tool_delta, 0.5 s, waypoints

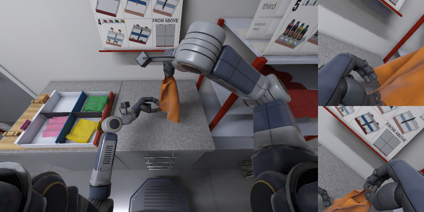R 37 276 363, -3 97 25, -13 -25 96, 0, tips 16 45 122, 24 57 125, 6 56 124, -10 43 56, -22 42 51. L -7 473 366, 93 34 12, 13 0 -99, 24, tips 15 -28 124, 24 -66 125, 6 -67 126, -10 -41 66, -21 -39 60. Base. Head 0 52. Camera 638, 0 79 61, 100 0 0

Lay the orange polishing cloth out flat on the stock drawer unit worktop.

R500500500t501515493i498490496m500492496r500500500l500500500 L501481502500500500499t500500500i500499500m500500500r500501501l500500500 B500500500
